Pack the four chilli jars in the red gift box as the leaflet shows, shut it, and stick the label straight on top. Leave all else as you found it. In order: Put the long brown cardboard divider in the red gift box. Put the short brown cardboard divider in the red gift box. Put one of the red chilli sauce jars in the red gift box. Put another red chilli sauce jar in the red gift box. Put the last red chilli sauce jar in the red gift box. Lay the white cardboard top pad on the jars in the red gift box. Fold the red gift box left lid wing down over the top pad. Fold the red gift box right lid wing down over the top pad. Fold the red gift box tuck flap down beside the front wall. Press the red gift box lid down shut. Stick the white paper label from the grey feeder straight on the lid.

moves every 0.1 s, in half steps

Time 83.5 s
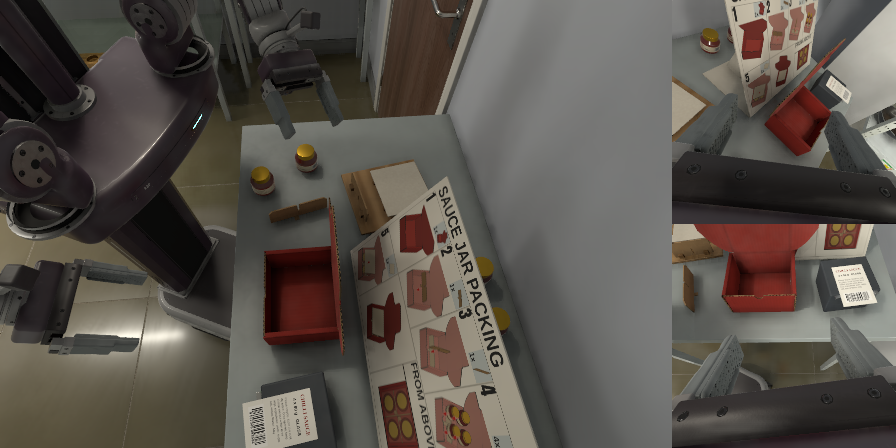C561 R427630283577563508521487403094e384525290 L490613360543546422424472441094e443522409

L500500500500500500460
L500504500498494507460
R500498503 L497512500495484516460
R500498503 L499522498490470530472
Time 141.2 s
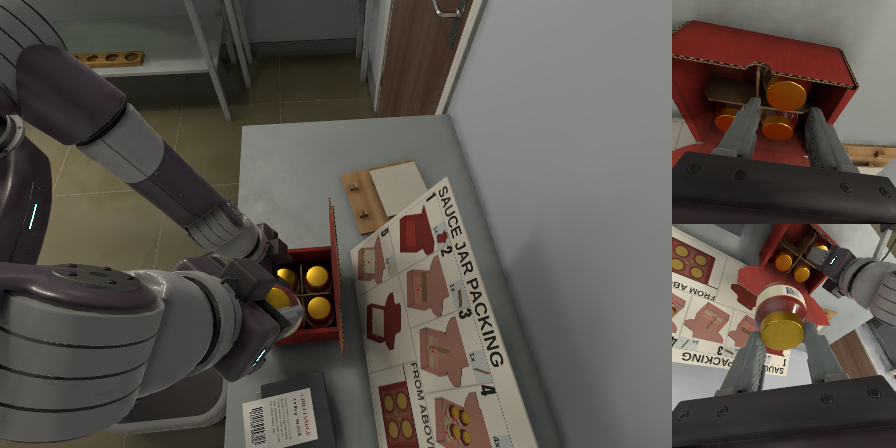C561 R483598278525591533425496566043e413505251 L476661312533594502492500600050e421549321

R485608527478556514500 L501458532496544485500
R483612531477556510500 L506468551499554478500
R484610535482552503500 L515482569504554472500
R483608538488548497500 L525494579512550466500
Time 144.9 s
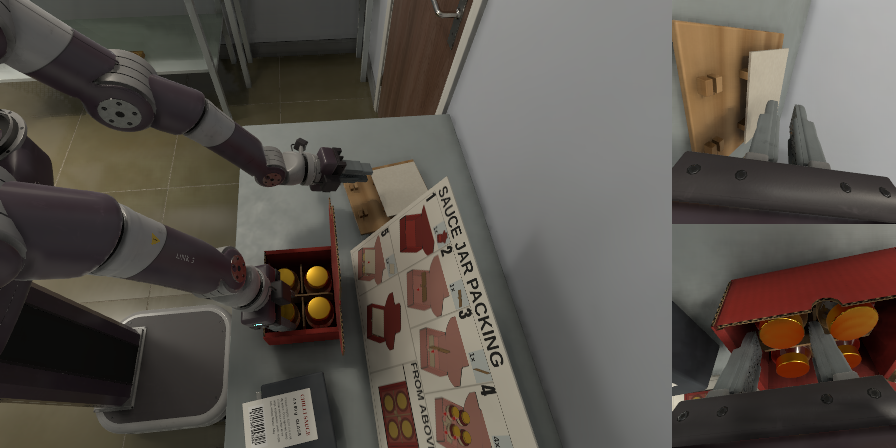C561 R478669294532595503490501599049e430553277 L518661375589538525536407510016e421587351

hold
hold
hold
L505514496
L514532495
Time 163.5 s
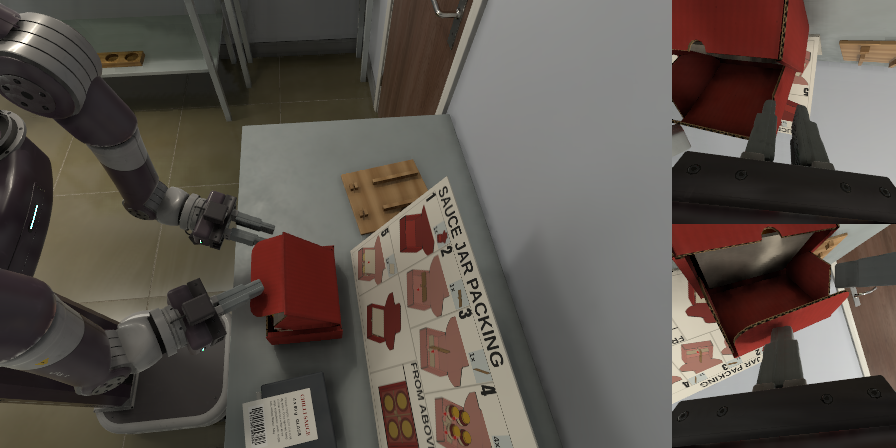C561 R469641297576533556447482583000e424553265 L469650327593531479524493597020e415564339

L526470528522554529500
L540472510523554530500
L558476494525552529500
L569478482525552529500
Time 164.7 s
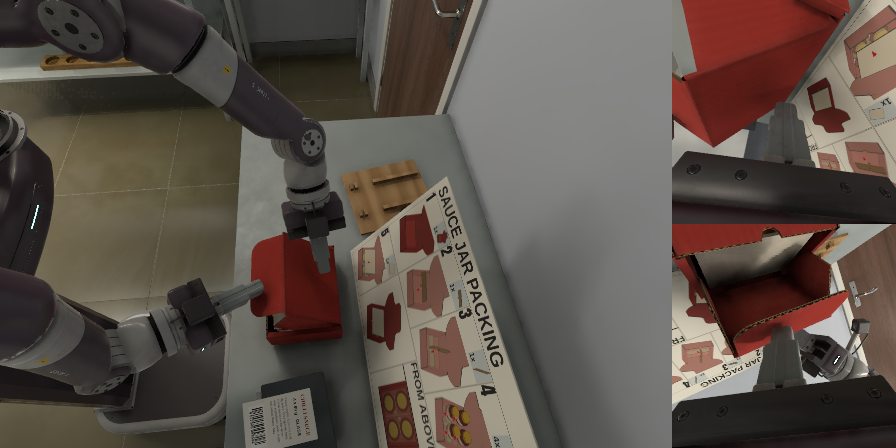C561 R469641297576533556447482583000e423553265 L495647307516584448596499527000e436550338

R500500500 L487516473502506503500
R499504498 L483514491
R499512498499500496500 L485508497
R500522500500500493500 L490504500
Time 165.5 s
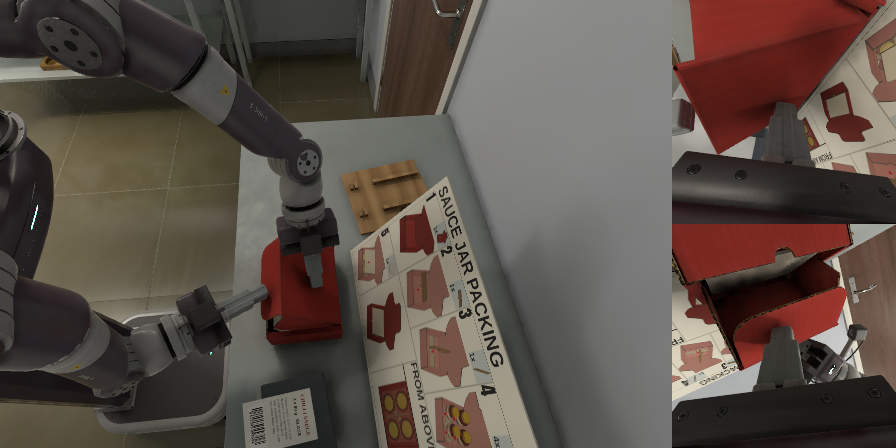C561 R470647297579524556446487583000e425565266 L492650304513585449597500525000e436551336

R513514500502500483500 L493504498
R513510500502500486500 L494504499
R510506500500500490500 L494504499
R506504501500500493500 L494504499
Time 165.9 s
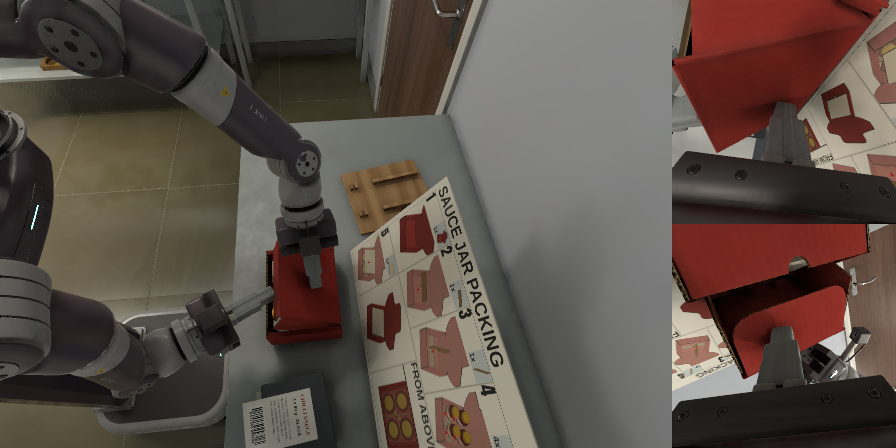C561 R473650298581515556444492583000e426573266 L491651304513585449597500525000e436551336

hold
L494502499
hold
hold
R492502496 L493504498
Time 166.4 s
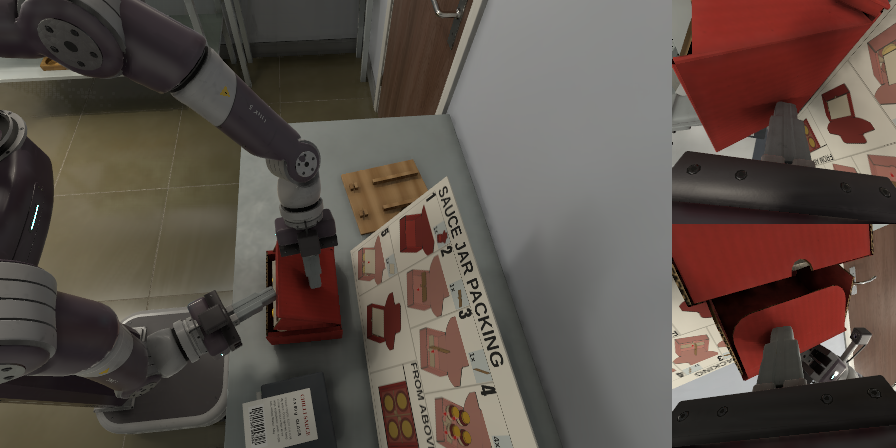C561 R473650298581514556444493583000e426574266 L491651304514585448597500525000e436551336

R485508494 L492508496
R485514494500502497500 L492512496
R488518494502502496500 L490512497
R490520497502500496500 L490514497
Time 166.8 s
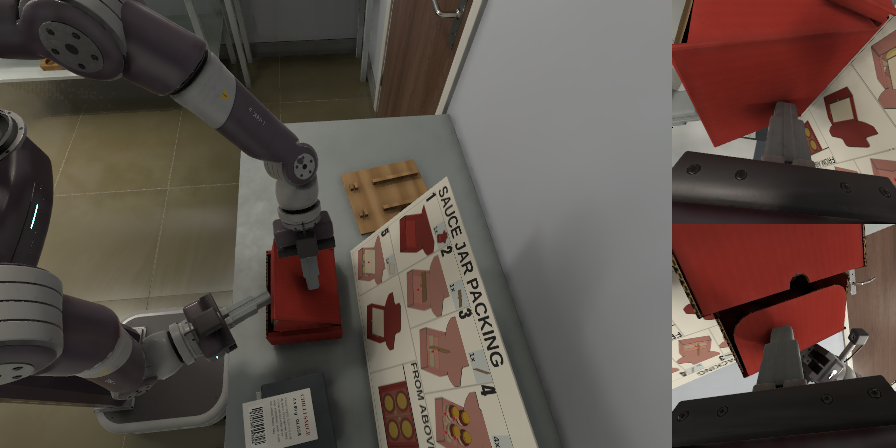C561 R470653297582512556444493583000e426578266 L490653303513585448597500525000e436552335

R490520497500500497500 L490516497
R492514499 L492514496
R490508497 L493514498
R486502498 L493516498
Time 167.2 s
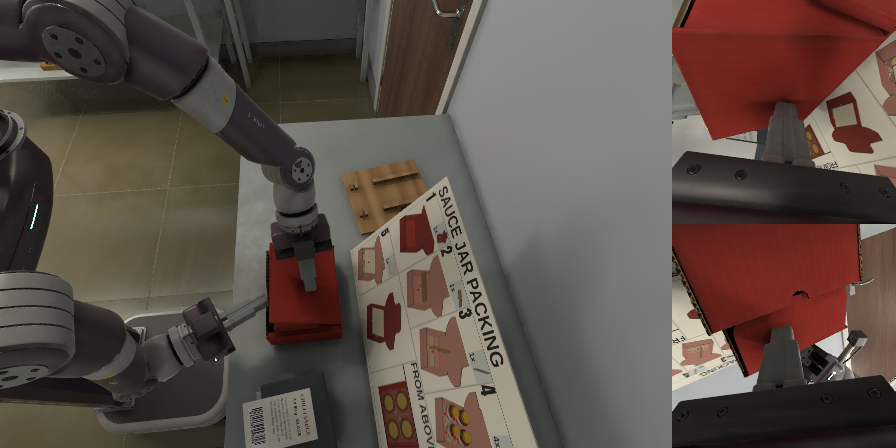C561 R468657297582511556444494583000e425582266 L489655303513585448597500525000e437553335

R478496497 L493518498
R466492495499500498500 L495516496
R460490493 L496518498
R472494496 L496522498
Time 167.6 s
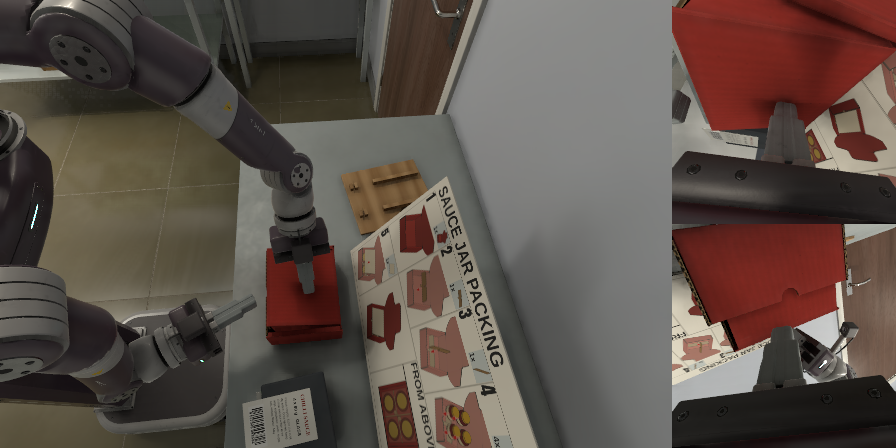C561 R462656296582511556444495583000e423582268 L488658303513585448597500525000e437555335

R489498498 L496528498
L499520498
L499512498
L499508498
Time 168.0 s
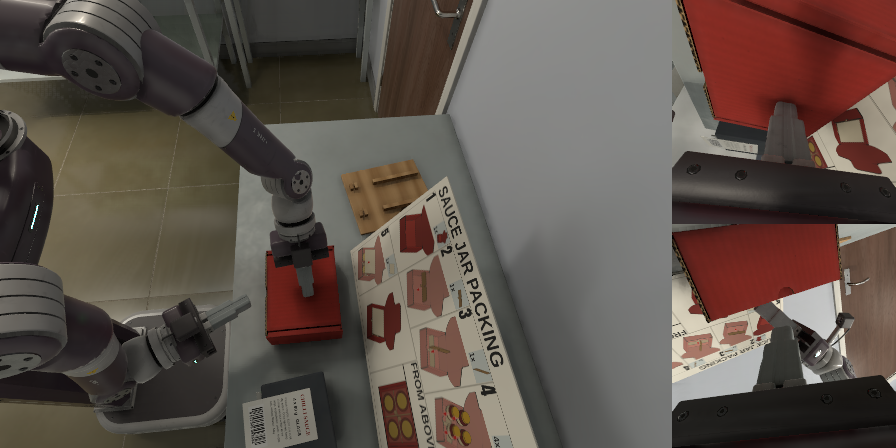C561 R461655296582511556444494583000e422582268 L487662303513585448597500524000e438558335

hold
hold
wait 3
R500500497
hold
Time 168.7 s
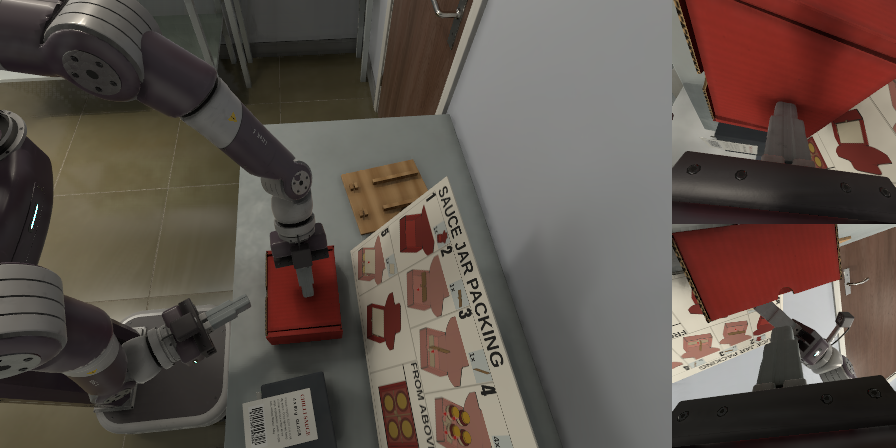C561 R461656296582511556444494583000e422582268 L487662303513585448597500525000e438559335

hold
hold
R499500483490498493530 L502486506
R501500462476494485500 L503468518503502500500
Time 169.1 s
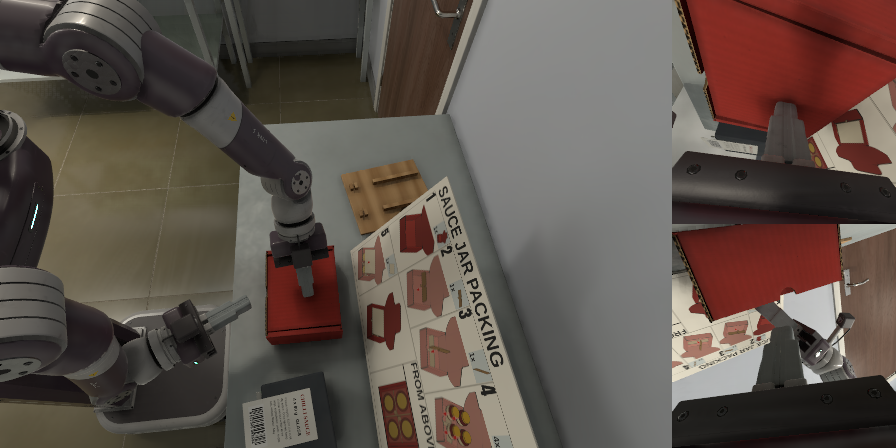C561 R461656295582511556444495583000e423582266 L487662303513585448597500524000e437558335

R502498436461490479500 L505452546506510501500
R503496418448488472500e528484388 L503450573507516502500e501480522
R501492406442486466500 L497460575508516501500
R500488404441484465500 L493474560508514501500
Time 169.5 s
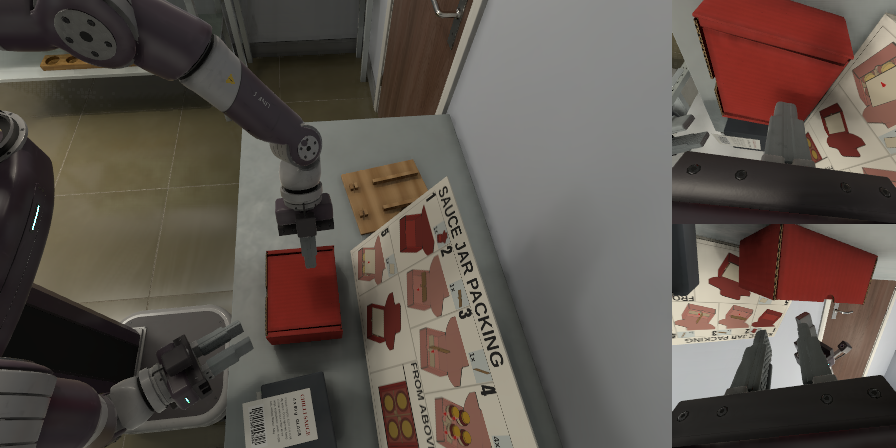C561 R462655278580516558441536572030e427579244 L488653316508587452599500516000e436552342

R496484402439482463500 L494486532
R496482402439480463500 L496494511
R496482402439480463500
R496480405439480463500
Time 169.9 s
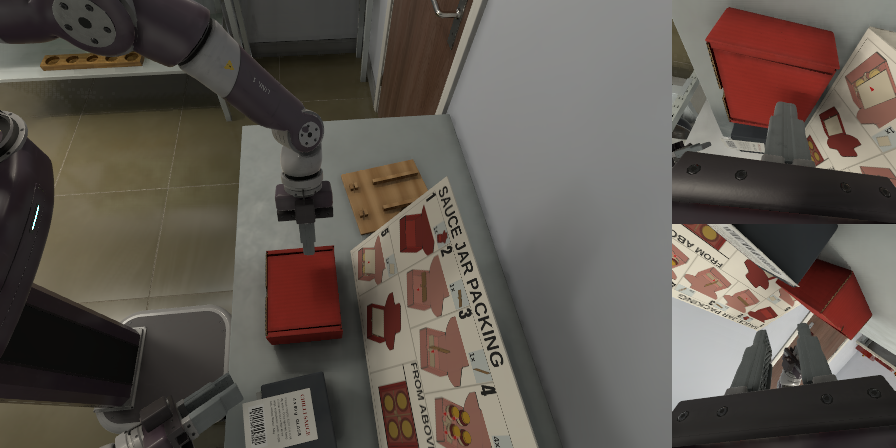C561 R461652258577521560449577539030e420571220 L487651320506588453599500513000e436551344

R495482411443480465500
R495484418447480467500
R497490437459482473500
R497492457474488482500
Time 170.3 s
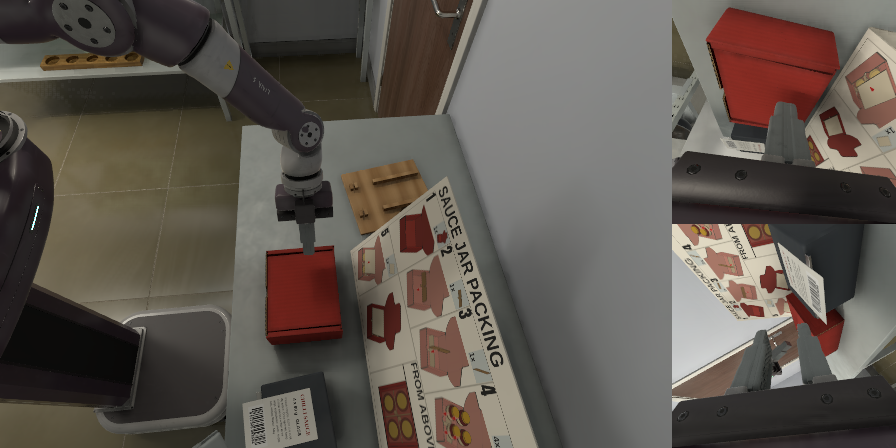C561 R460649242574526561464593503030e412566209 L487651320506588453599500513000e436551344

R499494478486494491500
hold
hold
hold
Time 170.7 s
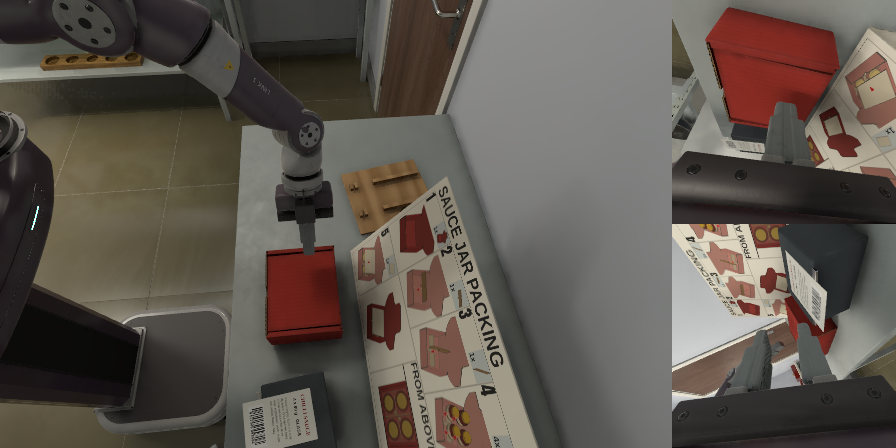C561 R460649238573528562470595493030e411565207 L487651320506588454599500513000e436551344

L498498501
hold
hold
R498498504 L500498503
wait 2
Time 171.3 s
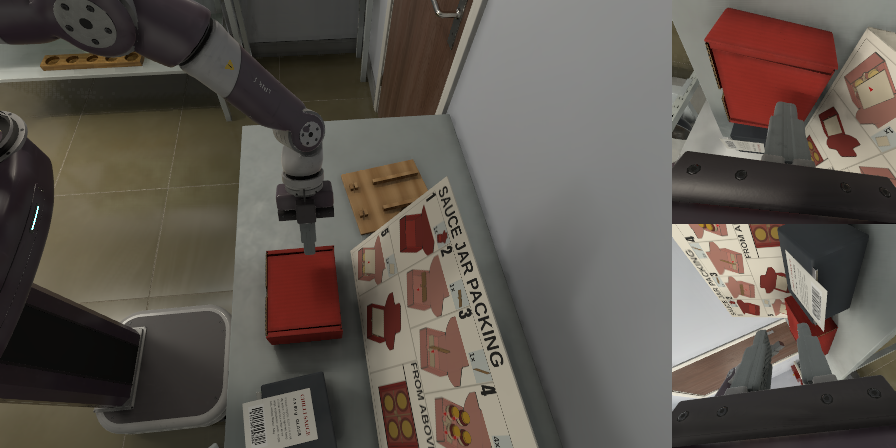C561 R460649238573528562470595493030e411565208 L488651320506588454599500513000e436551344

hold
R502522509
R506546518
R512558526
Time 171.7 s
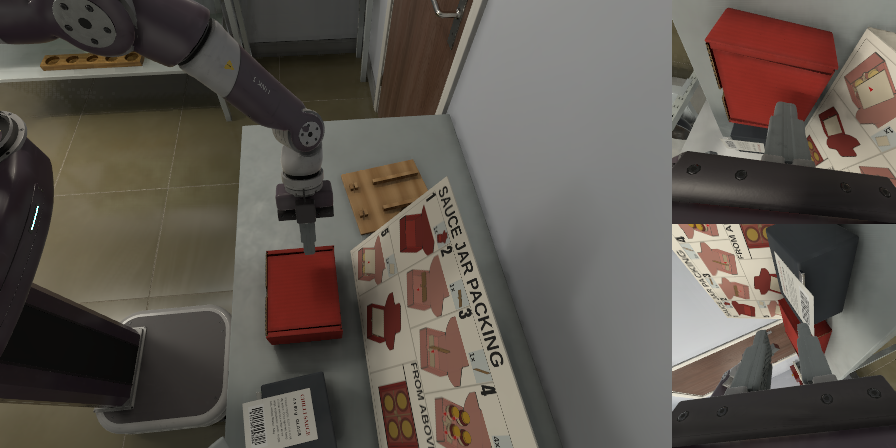C561 R461655240573527562470595493030e413569208 L488651320506588454599500513000e436551344

R517554529
R519538528
R518518524
R511504514
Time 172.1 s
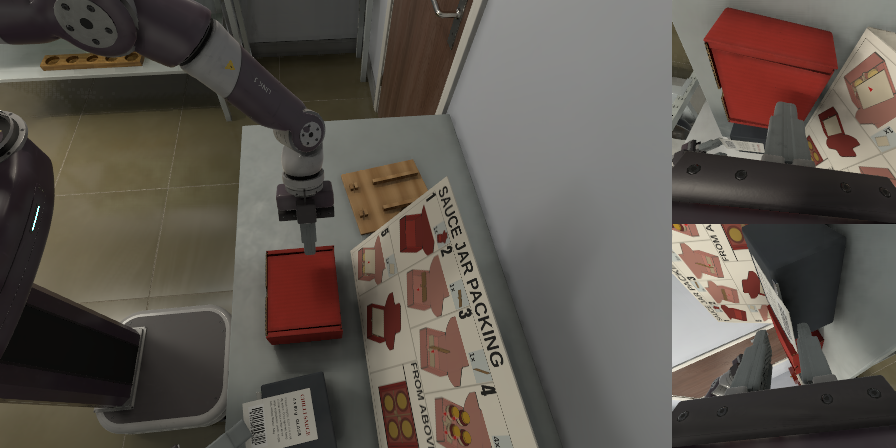C561 R465662246573527562470595494030e417578212 L488651320506588454599500513000e436551344

R504500505
hold
R497498500500502500470
R498498501
